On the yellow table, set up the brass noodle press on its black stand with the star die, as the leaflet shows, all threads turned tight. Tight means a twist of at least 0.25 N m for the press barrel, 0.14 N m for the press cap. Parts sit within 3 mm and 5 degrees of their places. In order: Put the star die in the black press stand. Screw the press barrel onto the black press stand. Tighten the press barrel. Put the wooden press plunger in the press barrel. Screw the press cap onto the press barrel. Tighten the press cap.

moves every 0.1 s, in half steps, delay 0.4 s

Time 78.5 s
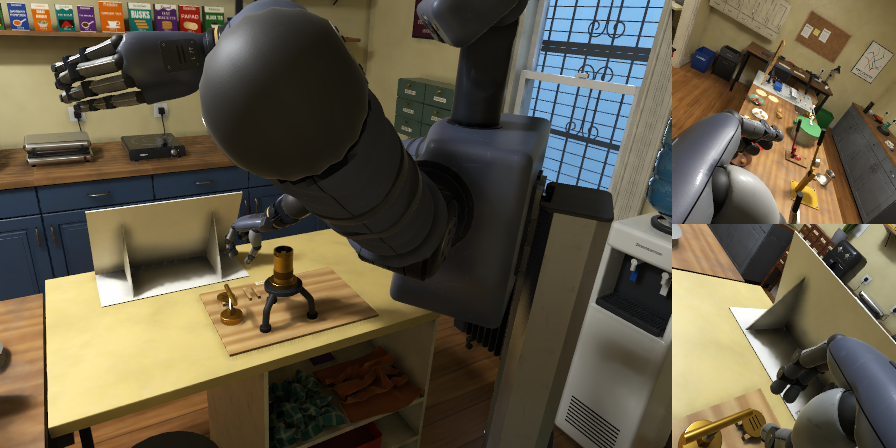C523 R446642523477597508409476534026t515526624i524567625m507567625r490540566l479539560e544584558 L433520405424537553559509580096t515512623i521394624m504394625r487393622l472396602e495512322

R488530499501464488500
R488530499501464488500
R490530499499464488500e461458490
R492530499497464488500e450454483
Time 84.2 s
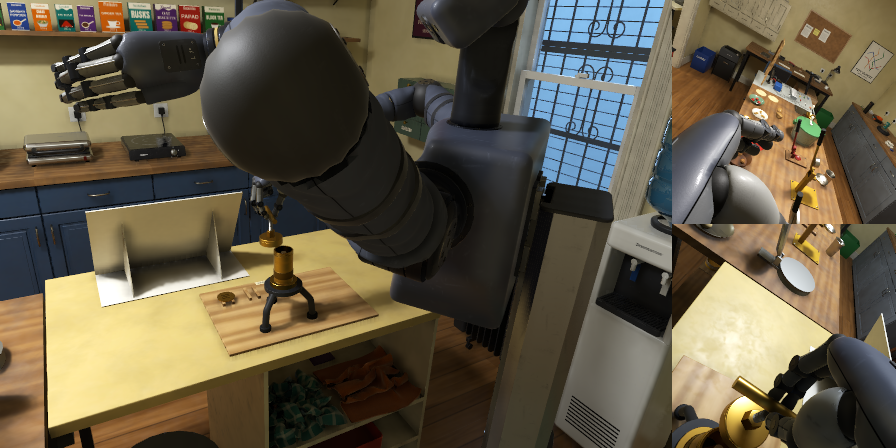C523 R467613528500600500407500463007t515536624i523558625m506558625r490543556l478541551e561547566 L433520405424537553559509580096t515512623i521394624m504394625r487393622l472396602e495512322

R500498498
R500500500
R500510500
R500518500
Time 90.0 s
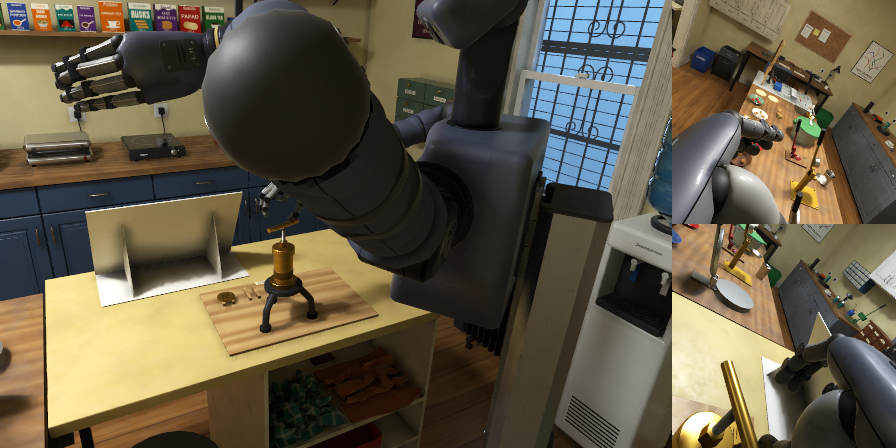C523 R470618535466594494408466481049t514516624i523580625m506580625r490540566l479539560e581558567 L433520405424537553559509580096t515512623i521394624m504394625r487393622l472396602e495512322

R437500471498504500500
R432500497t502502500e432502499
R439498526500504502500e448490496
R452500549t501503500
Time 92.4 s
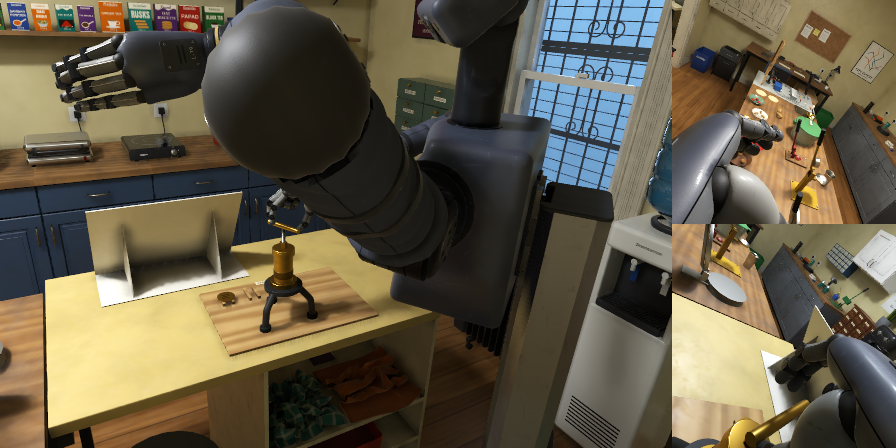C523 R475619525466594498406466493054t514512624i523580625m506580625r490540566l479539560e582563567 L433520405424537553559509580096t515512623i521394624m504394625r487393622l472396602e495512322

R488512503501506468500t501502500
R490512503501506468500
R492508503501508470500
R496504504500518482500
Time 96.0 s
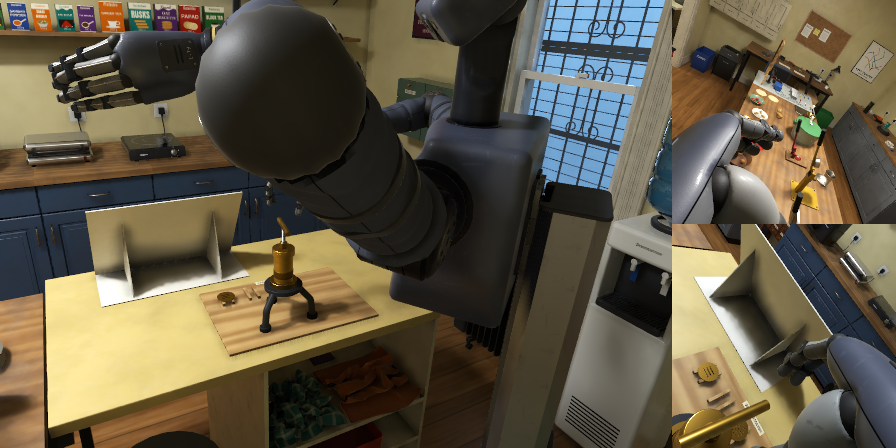C523 R474610539490599508414488549069t518505625i523589625m506588625r490540566l479539560e567554567 L433520404424537553559509580096t515512623i521394624m504394625r487393622l472396602e495511322

R506498523505500507500
hold
hold
hold
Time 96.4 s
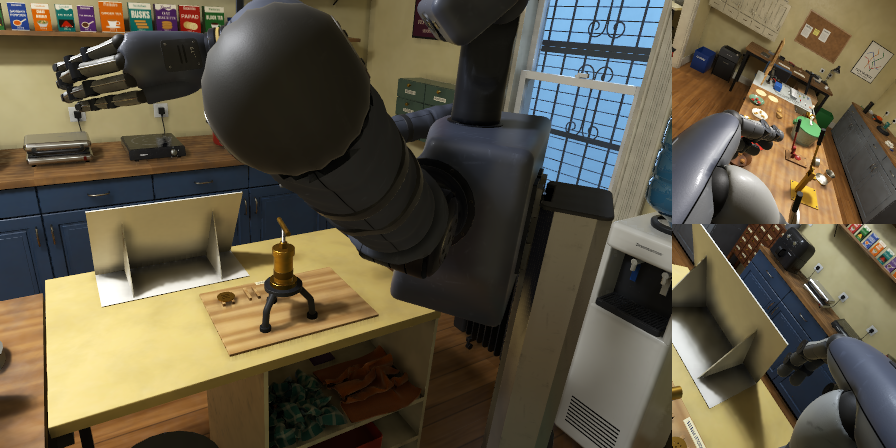C523 R479608560475595520417468545069t515505625i523589625m506588625r490540566l479539560e588558566 L433520405424537553559509580096t515512623i521394624m504394625r487393622l472396602e495511322

R500500500
hold
hold
hold
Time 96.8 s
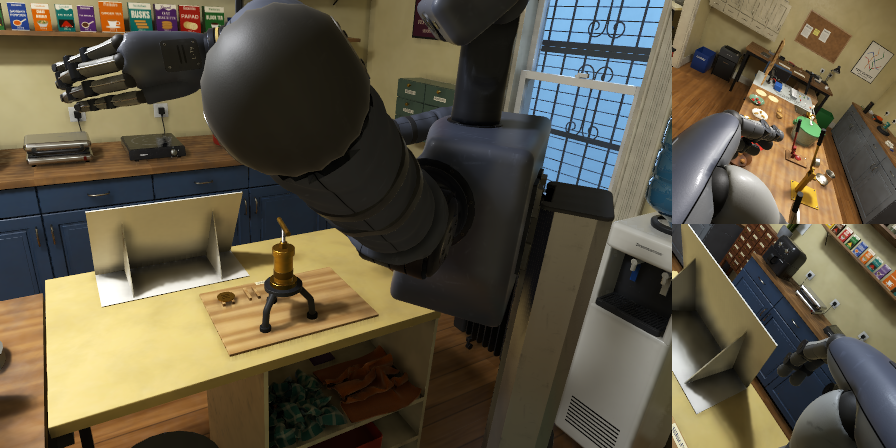C523 R479608562473594522417466545069t515505625i523589625m506588625r490540566l479539560e588558566 L433520405424537553559509580096t515512623i521394624m504394625r487393622l472396602e495511322

hold
hold
hold
hold
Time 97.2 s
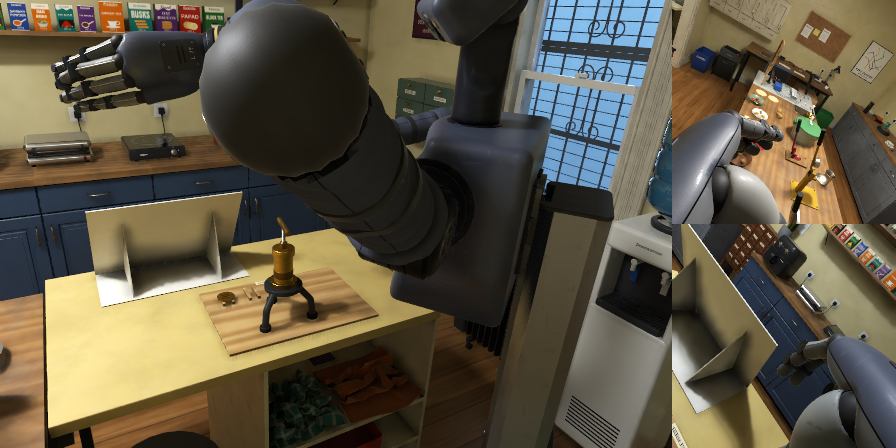C523 R479608562473594522417466545069t515505625i523589625m506588625r490540566l479539560e588558566 L433520405424537553559509580096t515512623i521394624m504394625r487393622l472396602e495511322

hold
hold
hold
hold
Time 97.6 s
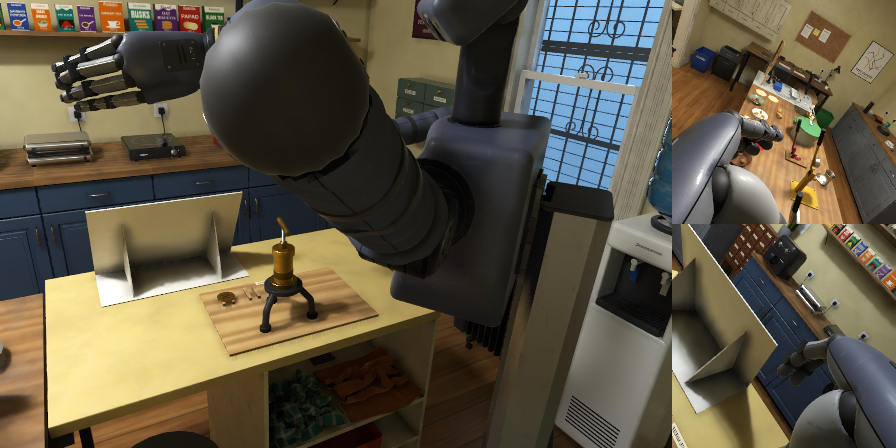C523 R479608562473594522417466545069t515505625i523589625m506588625r490540566l479539560e588558566 L433520405424537553559509580096t515512623i521394624m504394625r487393622l472396602e495511322

done
